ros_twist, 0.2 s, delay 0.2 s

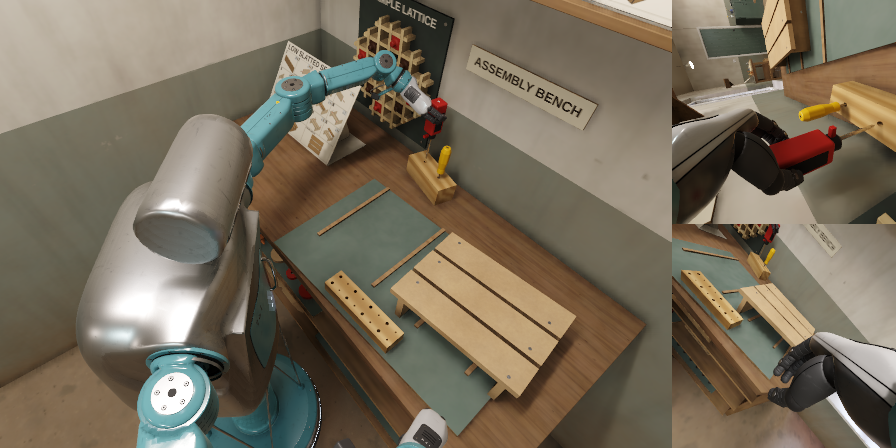R 418 -280 223, 1 0 -100, 70 71 0, 17, tips 15 30 124, 24 63 125, 7 63 125. L 623 598 264, 74 30 -60, -35 94 4, 36, tips 15 -21 124, 24 -72 126, 6 -71 125. Base. Camera 282 -412 959, 2 64 -77, 100 -4 0

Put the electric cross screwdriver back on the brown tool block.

right_twist: {linear: {x: 0.000, y: 0.000, z: 0.000}, angular: {x: 0.00, y: 0.00, z: 0.00}}
right_gripper: {position: 0.018}
right_thumb: {thumb_x: 0.000, thumb_y: 0.000, thumb_z: 0.000}
right_index: {index_x: 0.000, index_y: 0.000, index_z: 0.000}
right_middle: {middle_x: 0.000, middle_y: 0.000, middle_z: 0.000}
left_twist: {linear: {x: 0.006, y: 0.008, z: -0.032}, angular: {x: 0.00, y: 0.00, z: 0.00}}
left_gripper: {position: 0.020}
left_thumb: {thumb_x: 0.000, thumb_y: 0.000, thumb_z: 0.000}
left_index: {index_x: 0.000, index_y: 0.000, index_z: 0.000}
left_middle: {middle_x: 0.000, middle_y: 0.000, middle_z: 0.000}
cmd_vel: {linear: {x: 0.000, y: 0.000}, angular: {z: 0.00}}
